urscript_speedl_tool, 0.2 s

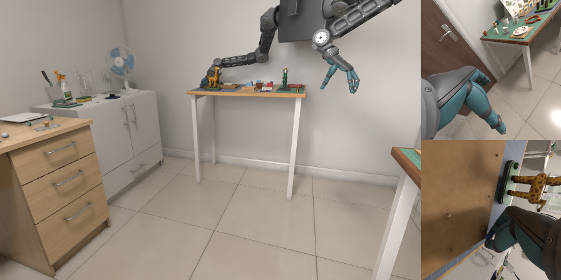R -83 218 1896, -81 56 15, 7 34 -94, 1, tips 15 35 124, 16 57 126, 6 44 69, -10 41 61. L 532 146 981, -8 100 0, -72 -6 69, 96, tips 15 12 123, 21 -106 124, 4 -106 125, -13 -107 122. Base. Camera 1063, -1 34 94, 100 3 0

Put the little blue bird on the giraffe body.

speedl(in_tool([-0.060, -0.018, -0.061, -0.02, 0.19, 0.14]), a=5) # right
rq_move(255) # right
set_thumb([0.000, 0.000, 0.000]) # right
set_index([0.000, 0.000, 0.000]) # right
set_middle([0.000, 0.000, 0.000]) # right
set_ring([0.000, 0.000, 0.000]) # right
speedl(in_tool([0.000, 0.000, 0.000, 0.00, 0.00, 0.00]), a=5) # left
rq_move(0) # left
set_thumb([0.000, 0.000, 0.000]) # left
set_index([0.000, 0.000, 0.000]) # left
set_middle([0.000, 0.000, 0.000]) # left
set_ring([0.000, 0.000, 0.000]) # left
set_base([0.000, 0.000, 0.00])
